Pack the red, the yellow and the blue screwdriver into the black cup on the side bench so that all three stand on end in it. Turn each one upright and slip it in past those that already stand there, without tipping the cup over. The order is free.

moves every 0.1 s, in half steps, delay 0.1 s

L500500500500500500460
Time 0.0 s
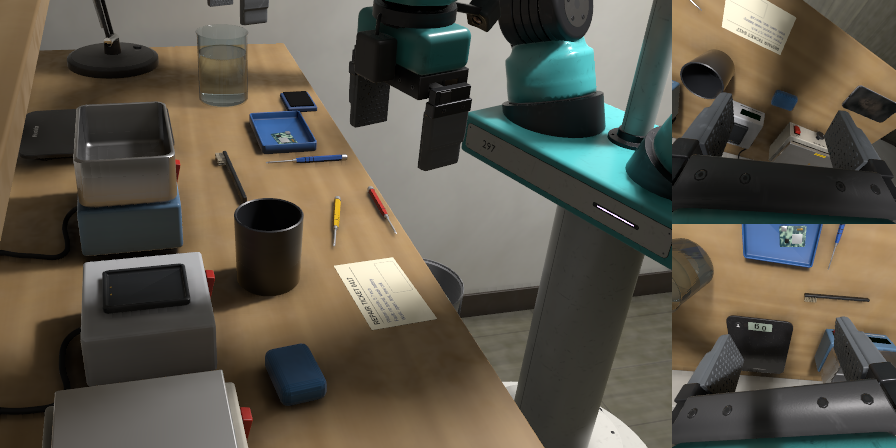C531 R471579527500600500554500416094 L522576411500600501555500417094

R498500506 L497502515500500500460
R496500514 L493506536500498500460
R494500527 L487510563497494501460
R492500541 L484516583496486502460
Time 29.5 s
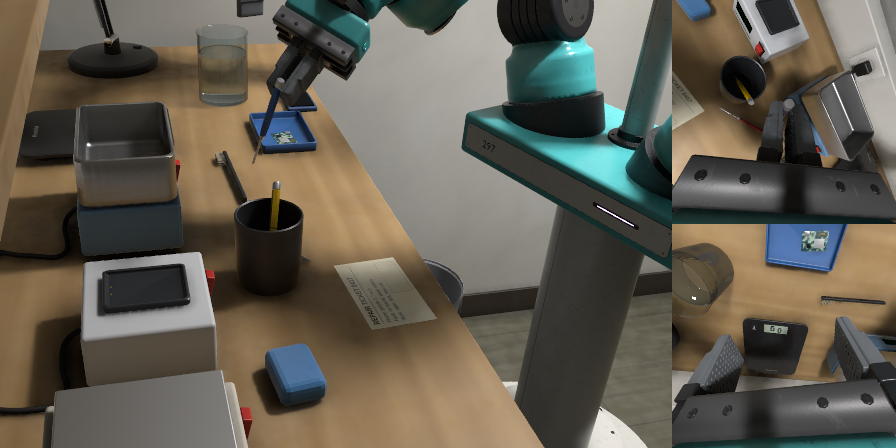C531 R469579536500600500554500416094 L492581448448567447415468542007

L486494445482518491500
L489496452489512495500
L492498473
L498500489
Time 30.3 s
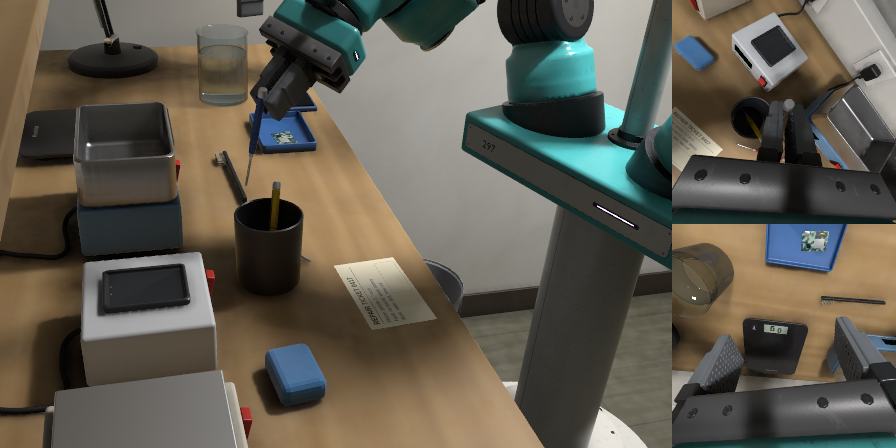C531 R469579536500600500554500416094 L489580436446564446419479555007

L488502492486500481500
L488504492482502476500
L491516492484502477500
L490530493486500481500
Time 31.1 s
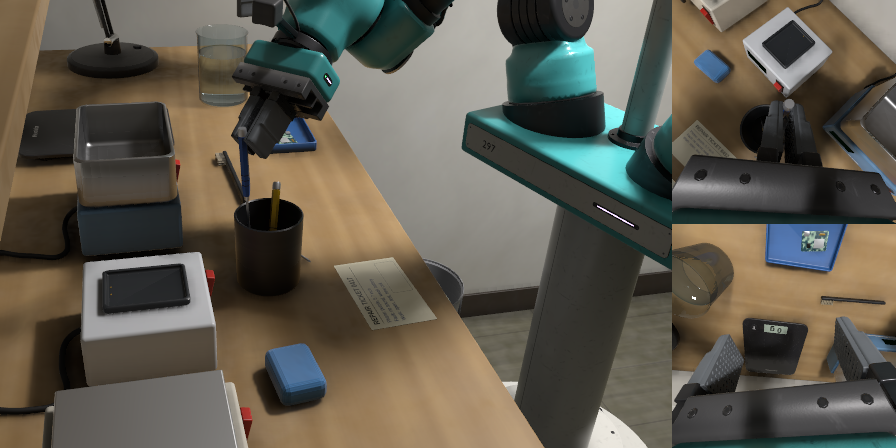C531 R469579536500600500554500416094 L485592434459566436418505558007

L499556497
L500542500
L500528500
L500516500500500500523
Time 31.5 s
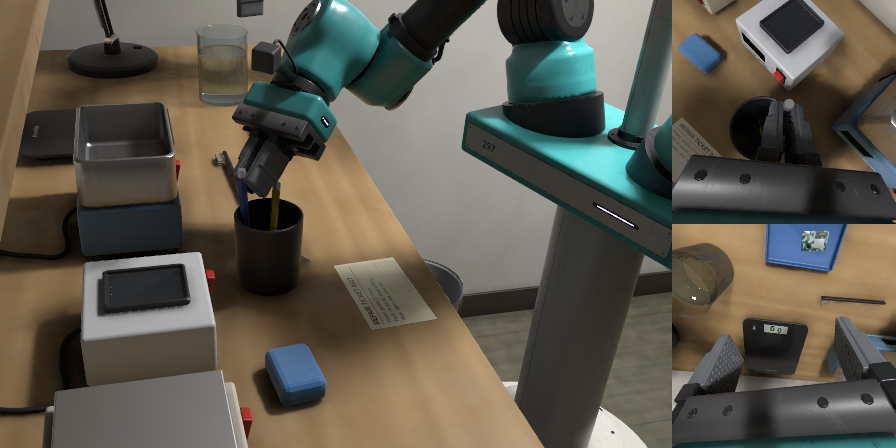C531 R469579536500600500554500416094 L485603434459566437418505558007

hold
hold
L500500500
hold
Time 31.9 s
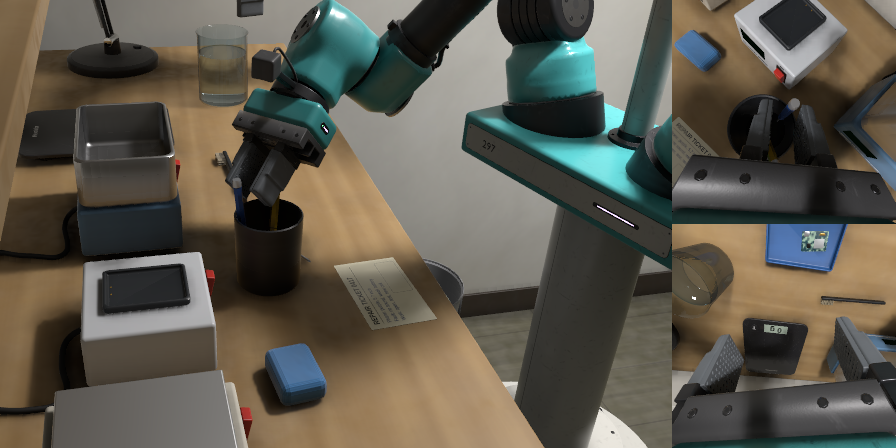C531 R469579536500600500554500416094 L485604434459566436418505557029

hold
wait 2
L504486508
L512468515500500500526
L521450526
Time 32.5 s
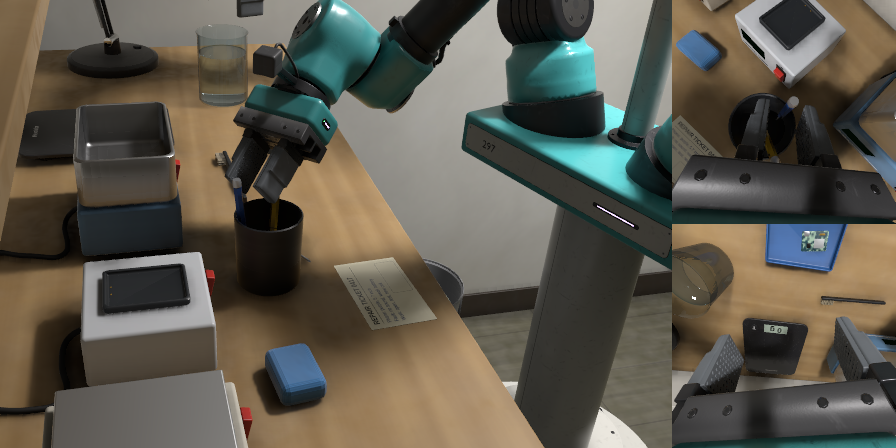C531 R469579536500600500554500416094 L486602435459566437418505558031

L529440536
L535436542
L538442540
L538446540
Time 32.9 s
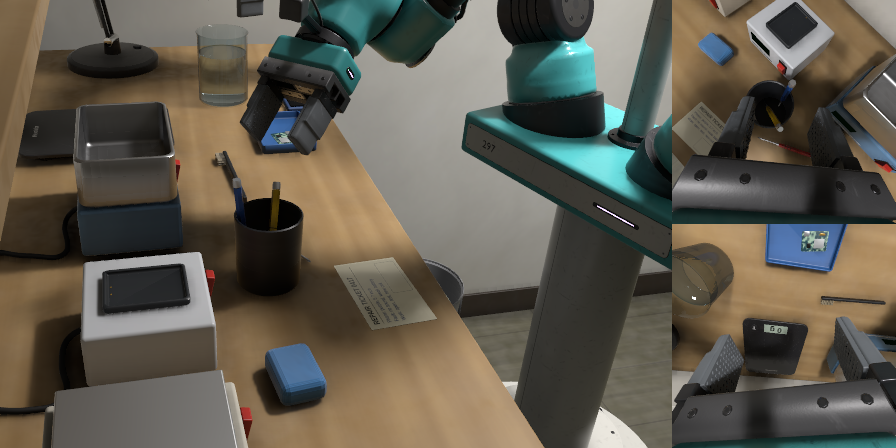C531 R469579536500600500554500416094 L492589443459566436418505558056

L537450539
L528464530
L517478518
L509490508
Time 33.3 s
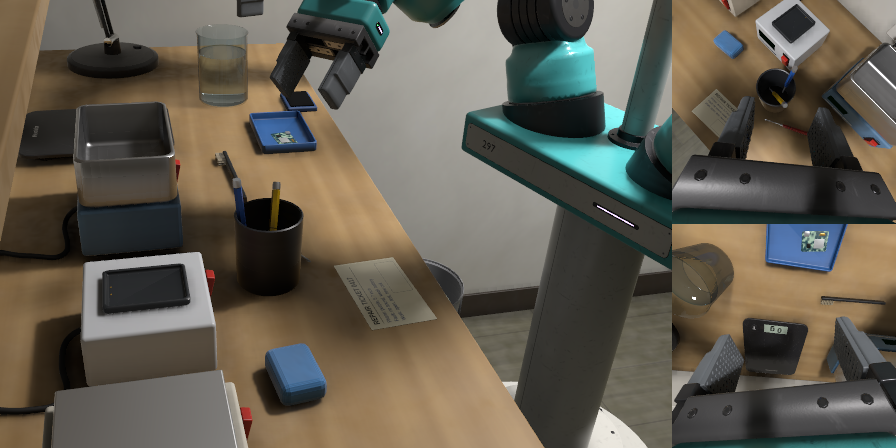C531 R469579536500600500554500416094 L499580450459566436418505558056

hold
hold
L486506507503494499474
L474510514506488502500
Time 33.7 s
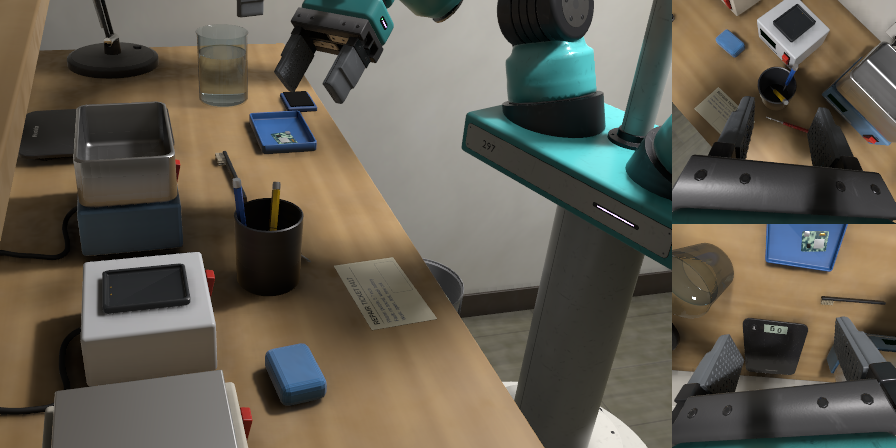C531 R469579536500600500554500416094 L500579451460566436418505557056

L472514517511480502500
L477514513515472503500
L478516515516468501500
L481516511516466501500
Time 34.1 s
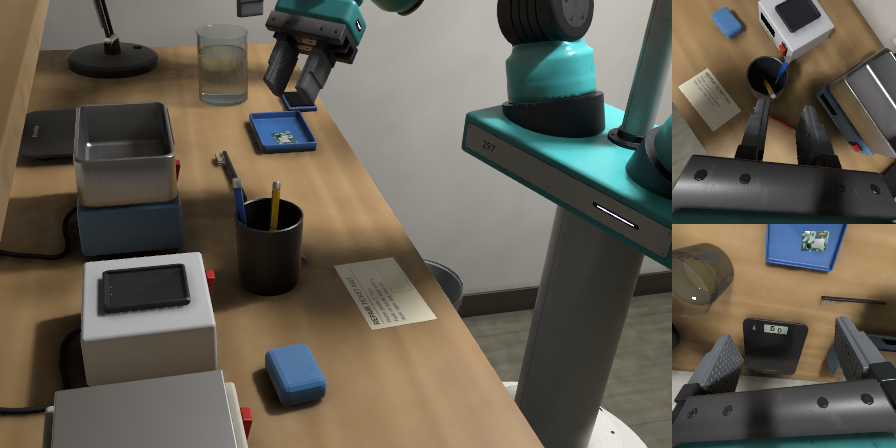C531 R469579536500600500554500416094 L494582454470571437409499542030

L482518512515468503500
L483520511515468503500
L483520511515468503500
L483520511518468502500
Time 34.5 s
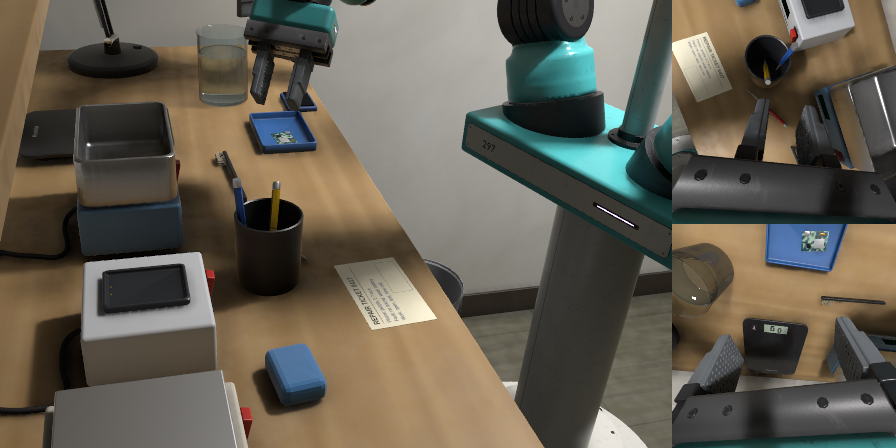C531 R469579536500600500554500416094 L490586456484578440402494518030

L486522510518468502500
L486524510516468501500
L489524509515468503500
L490526508515468503500
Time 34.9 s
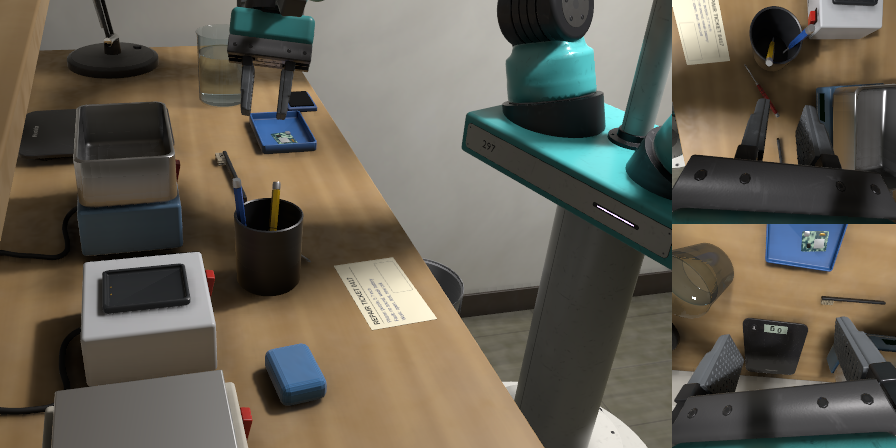C531 R469579536500600500554500416094 L487591458496585448401492493030

L492528504516468501500
L492528504516468501500
L495528504515468503500
L497530505517468504500
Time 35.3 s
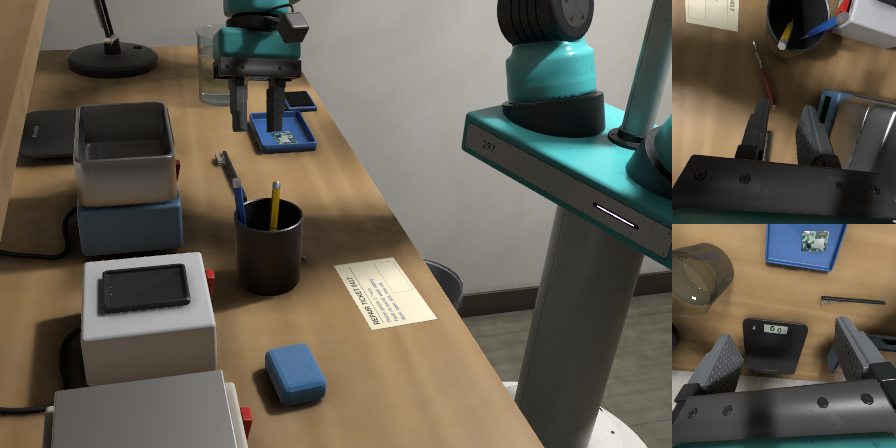C531 R469579536500600500554500416094 L485597460507591458406492468030

L498532503518468502500
L499534502516468501500
L501536498516468501500
L505536496515470503500
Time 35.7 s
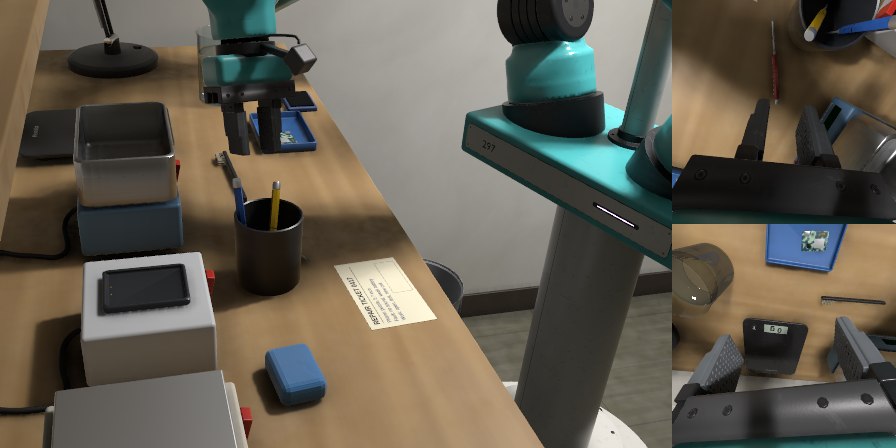C531 R469579536500600500554500416094 L485604460513595472416496445030

L506540494513476502500
L507538493509484501500
L505524496
hold
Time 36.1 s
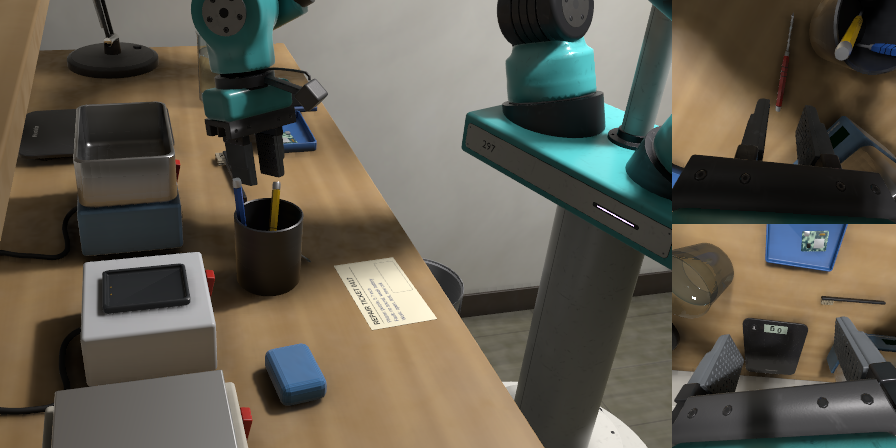C531 R469579536500600500554500416094 L486612459516597482426500433030

hold
hold
L499512502
L498526503
L498540503500498500500
